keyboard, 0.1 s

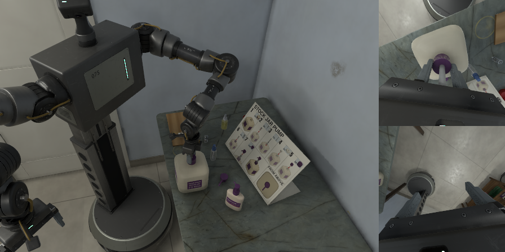R -388 724 299, 0 100 0, -56 0 -83, 110. L 10 1007 801, 0 100 0, 34 0 94, 43. Base. Camera 1189, 0 71 71, 100 0 0

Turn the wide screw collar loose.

L> q12 x11
